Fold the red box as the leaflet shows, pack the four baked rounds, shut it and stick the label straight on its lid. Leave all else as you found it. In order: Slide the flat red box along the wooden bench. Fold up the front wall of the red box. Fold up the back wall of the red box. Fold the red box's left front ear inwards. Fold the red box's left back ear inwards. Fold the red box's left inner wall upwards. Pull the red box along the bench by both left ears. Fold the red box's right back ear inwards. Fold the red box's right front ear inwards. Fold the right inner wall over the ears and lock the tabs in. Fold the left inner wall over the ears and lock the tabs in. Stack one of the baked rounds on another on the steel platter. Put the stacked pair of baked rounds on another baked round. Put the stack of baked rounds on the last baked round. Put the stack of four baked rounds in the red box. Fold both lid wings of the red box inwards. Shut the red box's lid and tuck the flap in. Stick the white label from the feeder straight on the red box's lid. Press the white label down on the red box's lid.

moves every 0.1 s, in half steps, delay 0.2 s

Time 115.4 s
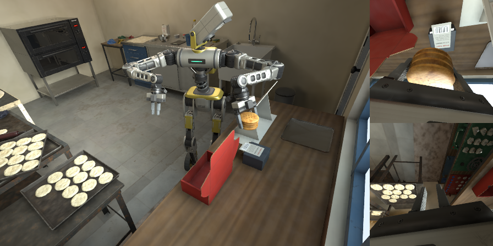C535 R439669517486591460595501468025e394619587 L560653453519591464589499545091e610610512

R480462516507520481500 L372492528501538502500
R461426531514538464504 L374492535498536501500
R454408539518548454500 L376490545498534501500
R455406537517550454505 L379490553500532500500
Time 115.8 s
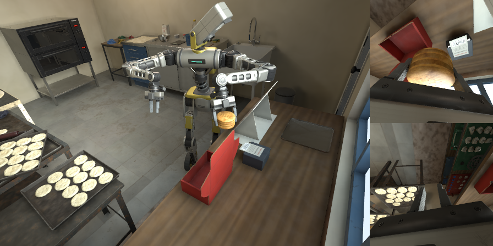C535 R436664519491593465591493459035e393618589 L536652458509592461598499521091e600609506

R454404536518550454500 L383492559500532500500
R455406533518550454504 L387492564501530502500
R456412525519550453500 L392490573501528502500
R460420512520552455500 L397490579500526500500
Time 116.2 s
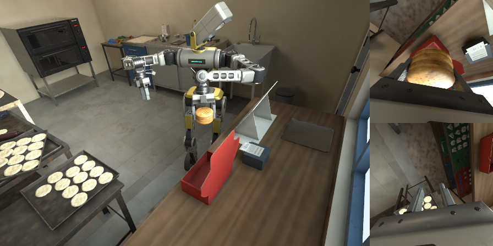C535 R427643527513596476563474427044e390611601 L510651470499591459600499497091e584608501

R467434494523554455500 L404492586500524500500
R472448476525554459500 L411492594500522500500
R476462458526554460500 L417490599501520502500
R479472447526554463500e509488453 L424490602501518502500
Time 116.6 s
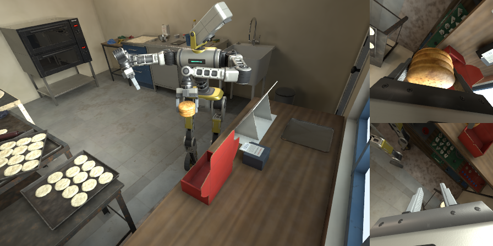C535 R418626527539590482514475404043e390608601 L486648490491591460597499477091e562606500

R481482447525548466500e510488457 L440492596500512500500
R485484452521540471500 L455494583500508500500
R491490465514530478500 L469496562
R494494477508520487500 L482496541500504500500
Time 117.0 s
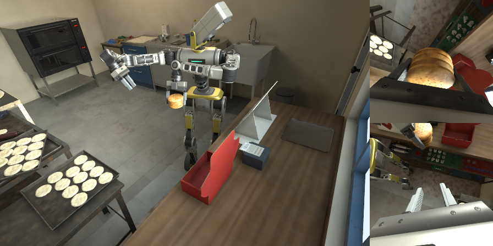C535 R414621516555581482475495403043e392606592 L472647510487591461594500467091e546604503

R497496488504510495500 L492496520
L497498507
hold
hold
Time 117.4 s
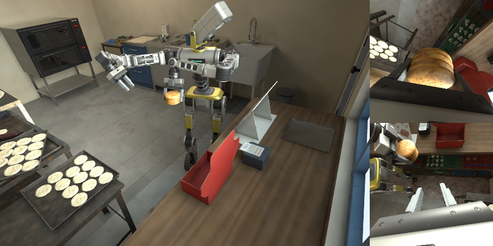C535 R413620513558579480466501406043e392606589 L470646516486591462594500466091e541604504

hold
B500500498
B500500496
B500500494
B500500491
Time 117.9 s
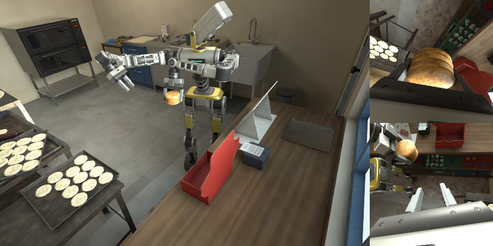C535 R412620513558579479466500406043e392606590 L470646516486591462594500465091e541604504

B500500488
B500500487
B500500486
B500500484
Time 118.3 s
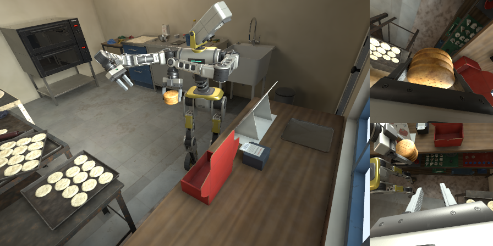C535 R410620517557579478463500407043e392606593 L467646517485591462593500462091e539604504

B500500483
B500500483
B500500483
B500500484
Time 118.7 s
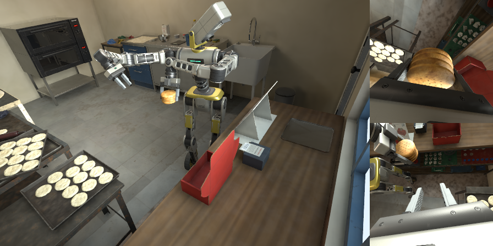C535 R406620522556579475459500409043e392606599 L463646520483591463591500458091e534604503

B500500485
B500500487
B500500489
B500500491
